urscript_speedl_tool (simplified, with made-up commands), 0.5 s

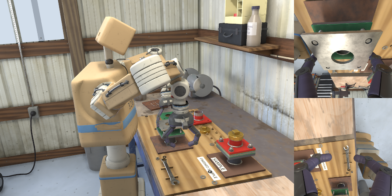R 101 498 877, 0 100 0, -100 0 -3, 48, tips 0 -33 130, 0 32 130. L 89 601 1330, 7 92 -39, 98 1 20, 124, tips 0 70 146, 0 -70 146. Base. Camera 740, -2 32 95, 100 7 0

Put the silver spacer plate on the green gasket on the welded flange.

right: speedl(in_tool([0.000, 0.000, 0.000, 0.00, 0.00, 0.00]), a=5)
right: rq_move(158)
right: set_thumb([0.000, 0.000, 0.000])
right: set_index([0.000, 0.000, 0.000])
left: speedl(in_tool([0.021, 0.000, 0.049, 0.00, 0.00, 0.00]), a=5)
left: rq_move(35)
left: set_thumb([0.000, 0.000, 0.000])
left: set_index([0.000, 0.000, 0.000])
set_base([0.000, 0.000, 0.000])
